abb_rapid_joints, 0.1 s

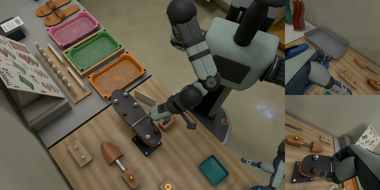R joints 154 4 45 113 72 -29 54, 452 -164 260, 4 2 -100, 47 -88 0, 20, tips 13 16 104, 13 61 105, 5 37 63, -9 34 55. L joints 145 50 65 111 57 -8 36, 530 158 355, 24 -75 -61, -78 -52 33, 81, tips 13 10 103, 18 -89 104, 3 -89 105, -11 -90 102. Torso joints 675. Base. Camera 775 -75 1093, -43 -21 -88, -43 90 0
T_ROB_R: MoveAbsJ [154.5,3.8,44.6,113.2,71.6,-28.6,54.4], vmax, fine, tool0;
T_ROB_R: g_MoveTo 19.7;
T_ROB_R: Set_thumb [13.0,16.3,104.4];
T_ROB_R: Set_index [13.1,60.5,105.3];
T_ROB_R: Set_middle [5.3,36.7,62.8];
T_ROB_R: Set_ring [-8.6,33.5,54.9];
T_ROB_L: MoveAbsJ [144.6,50.2,64.5,111.2,57.1,-8.3,35.9], vmax, fine, tool0;
T_ROB_L: g_MoveTo 80.6;
T_ROB_L: Set_thumb [12.6,10.3,103.3];
T_ROB_L: Set_index [17.8,-89.0,104.3];
T_ROB_L: Set_middle [3.4,-89.5,105.3];
T_ROB_L: Set_ring [-10.6,-90.1,102.1];
Set_torso [675.3];
Set_base [0.0,0.0,0.0];

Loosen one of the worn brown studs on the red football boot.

T_ROB_R: MoveAbsJ [151.0,0.6,44.4,112.5,71.8,-28.4,56.9], vmax, fine, tool0;
T_ROB_R: g_MoveTo 20.6;
T_ROB_R: Set_thumb [12.8,15.9,104.6];
T_ROB_R: Set_index [12.1,62.0,105.6];
T_ROB_R: Set_middle [5.0,36.7,63.2];
T_ROB_R: Set_ring [-8.6,33.5,55.0];
T_ROB_L: MoveAbsJ [144.7,50.2,64.6,111.3,57.1,-8.3,36.0], vmax, fine, tool0;
Set_base [0.0,0.1,0.0];
